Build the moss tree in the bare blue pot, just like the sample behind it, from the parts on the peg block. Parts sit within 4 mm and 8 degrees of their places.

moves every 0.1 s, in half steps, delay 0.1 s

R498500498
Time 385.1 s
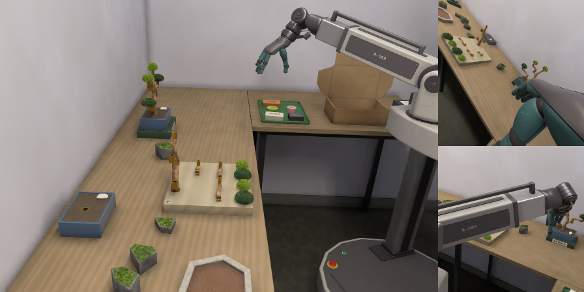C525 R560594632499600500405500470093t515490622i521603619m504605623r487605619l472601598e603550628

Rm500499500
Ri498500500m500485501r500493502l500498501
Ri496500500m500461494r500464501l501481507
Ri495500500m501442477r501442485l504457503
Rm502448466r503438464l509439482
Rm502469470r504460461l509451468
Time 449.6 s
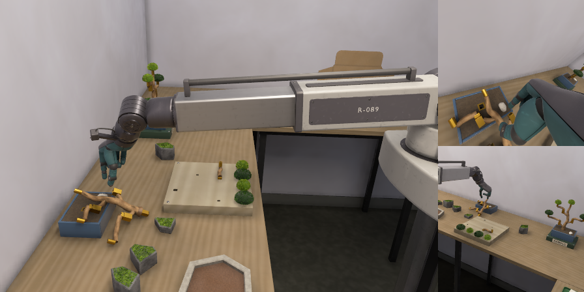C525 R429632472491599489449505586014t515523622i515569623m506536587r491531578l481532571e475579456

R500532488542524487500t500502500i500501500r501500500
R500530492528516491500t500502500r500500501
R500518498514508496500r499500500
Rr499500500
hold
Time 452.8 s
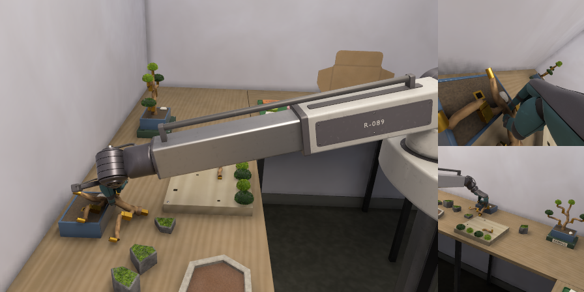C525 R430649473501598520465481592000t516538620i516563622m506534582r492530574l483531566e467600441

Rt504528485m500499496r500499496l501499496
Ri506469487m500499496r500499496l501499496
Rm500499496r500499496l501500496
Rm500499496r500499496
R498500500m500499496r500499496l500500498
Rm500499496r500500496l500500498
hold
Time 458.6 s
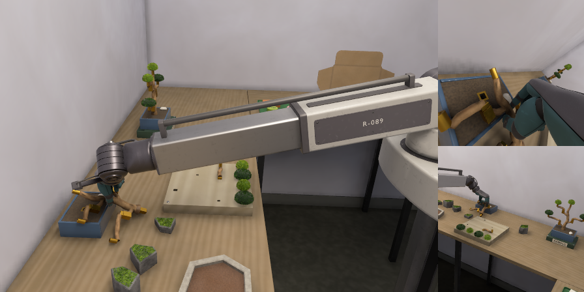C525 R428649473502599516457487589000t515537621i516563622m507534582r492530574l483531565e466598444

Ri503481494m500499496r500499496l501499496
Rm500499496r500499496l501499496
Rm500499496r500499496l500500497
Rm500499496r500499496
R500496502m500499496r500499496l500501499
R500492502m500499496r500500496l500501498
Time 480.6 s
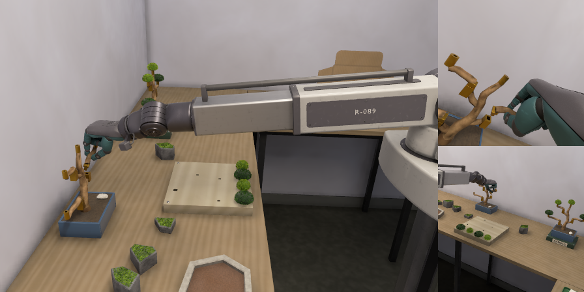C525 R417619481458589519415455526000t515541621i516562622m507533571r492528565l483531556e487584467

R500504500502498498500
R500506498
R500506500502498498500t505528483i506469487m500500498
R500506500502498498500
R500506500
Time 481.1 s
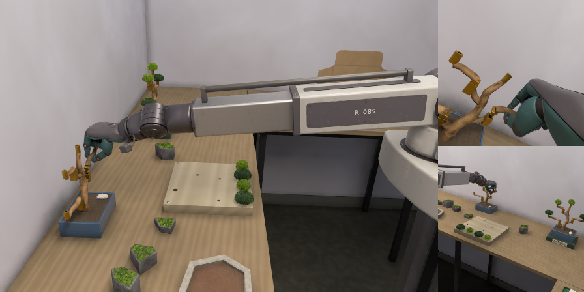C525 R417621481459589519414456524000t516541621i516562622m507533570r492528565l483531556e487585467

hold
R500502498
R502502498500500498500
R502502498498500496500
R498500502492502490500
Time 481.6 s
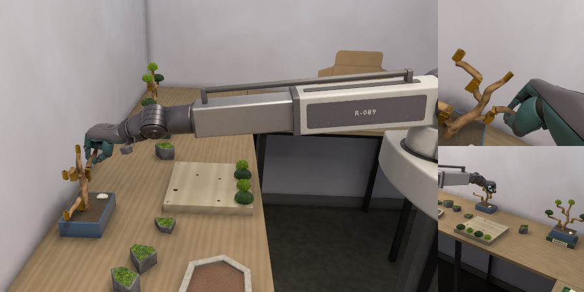C525 R418621481460590519413456524000t516541620i516562622m507533570r492528565l483531556e487585466

R492500506486502482500
R488502508482500476500
R486502510479500472500
R486500508481502472500
R488500504486502474500
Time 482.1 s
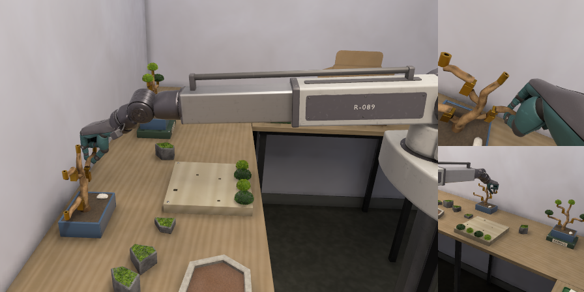C525 R416622482479598506407478530000t516542620i516562622m507533570r492528565l483531556e480578471

R488500504492502478500
R488502506494502480500
R492506506496500484500
R496508506494500492500
R498506504
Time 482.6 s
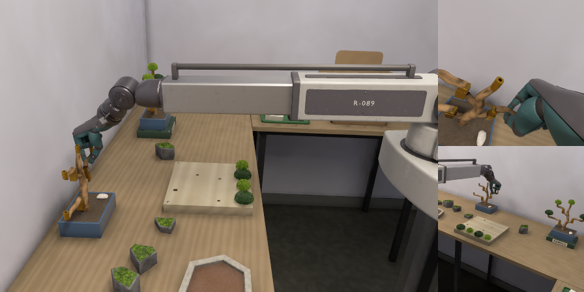C525 R414623483497600498405498532000t516542620i516562622m507533570r492528565l483531556e468573476

R500504502t504527484
hold
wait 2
R500504502498500500500
R500508504496500500500
R498510504496502500500
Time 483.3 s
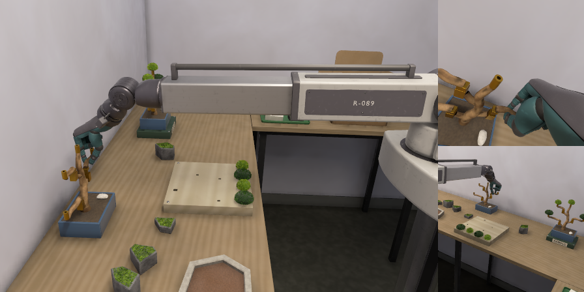C525 R414624484497600497405498532000t516542620i516562622m507533570r492528565l483531556e468573477

R498512504496502500500
R500512504494500502500
R500512504492500502500
hold
hold
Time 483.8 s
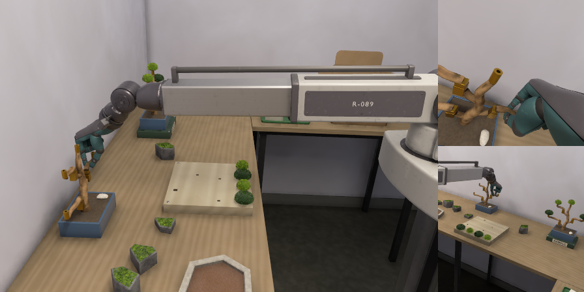C525 R414627484496600491406499533000t516542620i516562622m507533570r492528565l483531556e468576480

R500500502
hold
hold
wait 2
R500502500
hold
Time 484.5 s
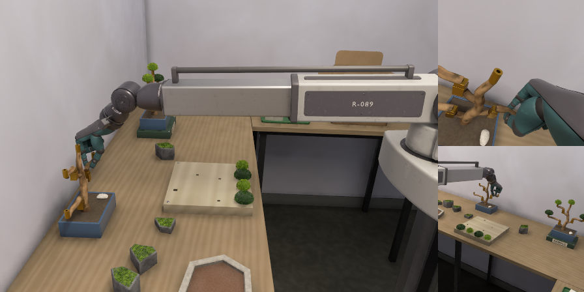C525 R414627485496600491406499533000t516542620i516562622m507533570r492528565l483531556e468576480

hold
R500500500t503523487i505473489
Rt501510496i502488497r500500499
Rt500499500i500501500r500499500
Rr499500500
Ri500501500r500500499
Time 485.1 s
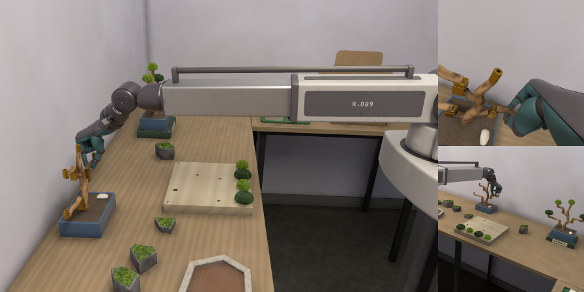C525 R414627485496600491406499533000t516540621i516563622m507533570r492528565l483531556e468576480

Rt500500499r500501500
Rt500499500i500501500
R498484504500498500500t500498500
R498464510500496500500i500502500r500500499
R520458520502486500500t500493500i500506500m500500503r500500503l500500502
R553462527506474502500t500486501i499511501m500499507l500500508
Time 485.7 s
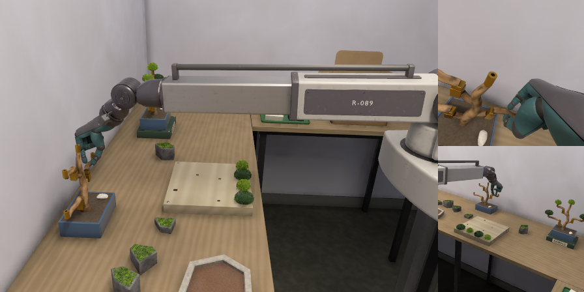C525 R415622486496600491405499531000t515538621i516566622m507533570r492529565l483531557e470571483

R579472531506466504500t500482501i499514501m499502508r499502509l499500506
R593484532506464504500t500483501i500515500m500501506l499500506
R601496532508464504500t500485501i500513499m499504510r499502506
R605504532508464502500t500489500i500510499r500501504l500501507
R605510532506464500500i500505499m499502507r500501503
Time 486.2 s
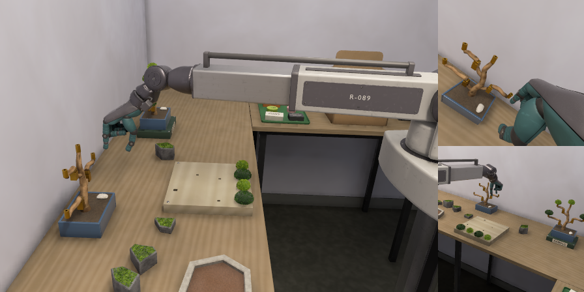C525 R438617495494600497400494499031t515515622i515586623m506535582r491531575l482531565e495569495

R605516532506466500500i500501500m500501503l500501505
R607520530506468500500i500498500
R607522530506468500500
R605526530506468500500i500497500
R603528528506470500500i500498500
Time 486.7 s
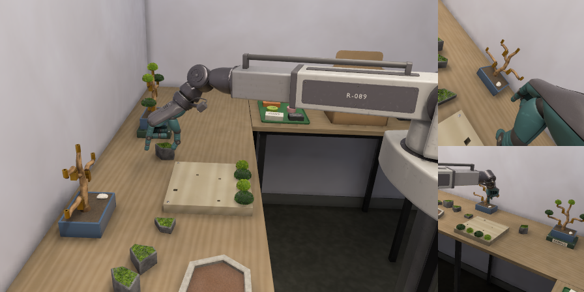C525 R464621503493600502404493471037t515510622i515588622m506536586r491532578l482532570e516572504

R603530528508468500500i500498500
R603530528508468498500
R605532528506468498500
R603532530506466498500
R603534530506466500500
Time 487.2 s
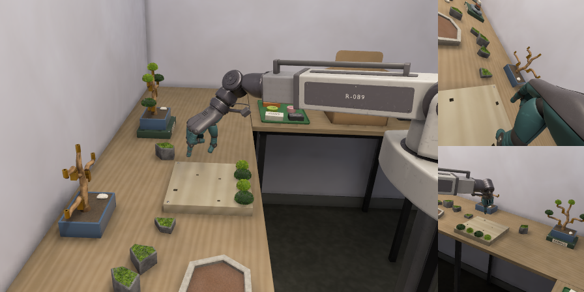C525 R495630512490599506419495442035t515510622i515585622m506536586r491532578l482532570e543579515

R603536530506466500500
R599540530508464498500
R593548530508464498500
R570550525506472498500
R544546515504482498500
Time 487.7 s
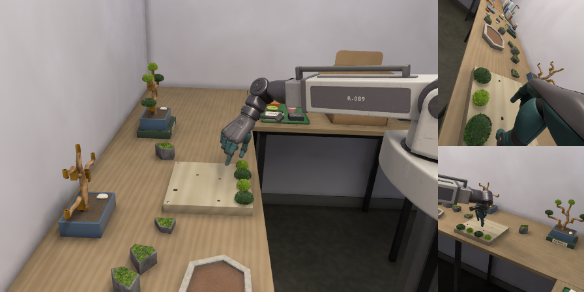C525 R521640520485598509442499419035t515510622i515585622m506536586r491532578l482532570e560587524

R520532508
R506514504
R500504502500498498500
R498500500
hold
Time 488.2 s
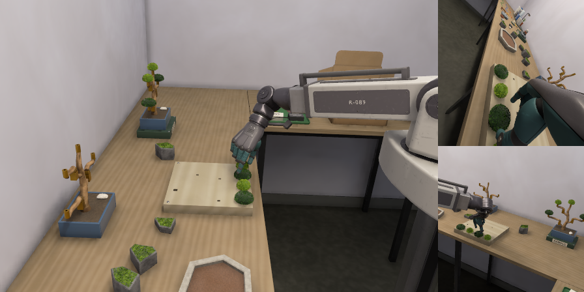C525 R526646522485598509447500415035t515510622i515585622m506536586r491532578l482532570e562590526

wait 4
R496500498
hold
hold
hold
R496516502
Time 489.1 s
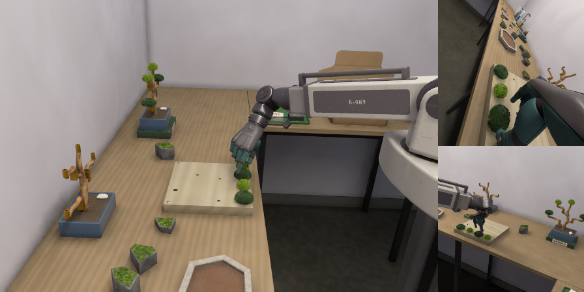C525 R525646522485598509447500415035t515510622i515585622m506536586r491532578l482532570e561590525

R496530502
R496536502
R494530502
R496518500
R498506498
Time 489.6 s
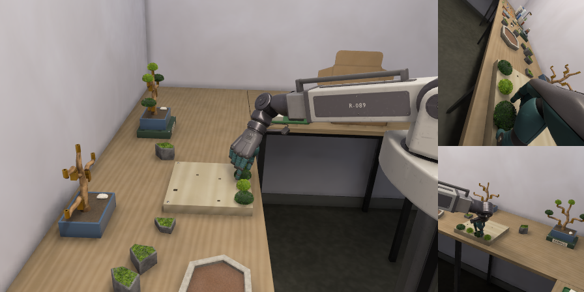C525 R525653522486599509447500415035t515510622i515585622m506536586r491532578l482532570e560596526

hold
R498500500i500492501
Rt500503500i500489501
hold
Rt500503500i500502500
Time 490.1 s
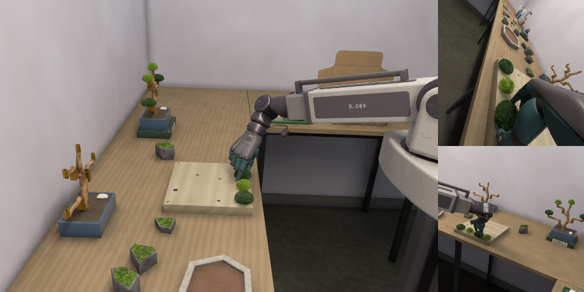C525 R525653522485598509447500415030t515512622i515579623m506536586r491532578l482532570e560596526

Rt500502500i500504500
Rt500499500i500503500
Rt500504500i500495500m500499499r500499498l501500499
Rt500508499i500489500m500498496r500499496l501499496
Rt501509499l502499496
Rt501509499i501491500m500498496r500499496l502499496
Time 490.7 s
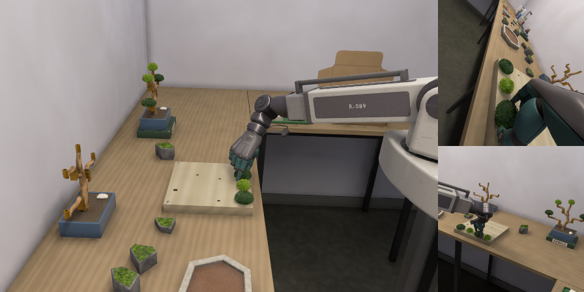C525 R525653522485598509447500415028t515514622i515579623m506535584r491531576l482531568e560596526

Rm500498496r500499496l502500496
Rt500509499m500498496r500499496l501499496
Rm500499496r500499496l501499496
Rm500499496r500499496l500499496
Rm500499496r500499496
Rm500499496r500499496
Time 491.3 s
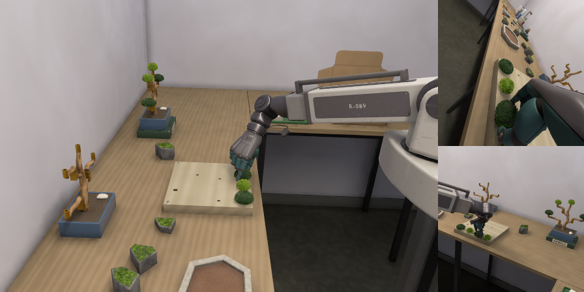C525 R525653522485598509447500415026t515515622i516579623m506532577r492529570l484530560e560596526

R498496500m501499496r500499496l501501499
R498490500
R498484498m500500497r500500496l500501499
R498480498
R498476500
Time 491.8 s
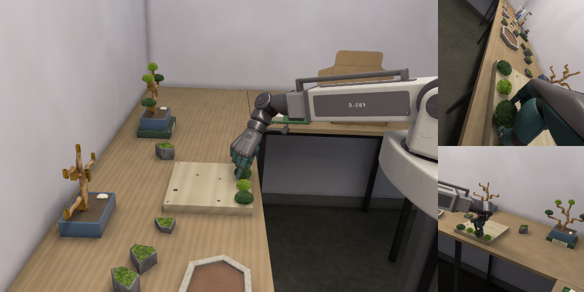C525 R525650522485598509447500415025t515515622i516579623m507531572r492528566l483531557e560593526

R496470500500502500500m500501498r500501497
R482460496500504500500
R464452491500508498500
R438448483500514498500
R418450480500520498500
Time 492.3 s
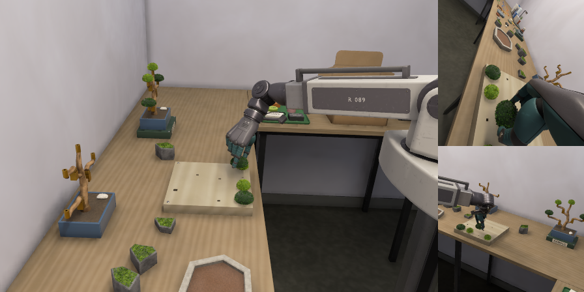C525 R519640521487599510443501418026t515515622i516579623m507532570r492529564l483531557e558586525

R408454478500522500500
R406458476500522500500
R404460476500522500500
R404460476498522500500
R404460476498520500500
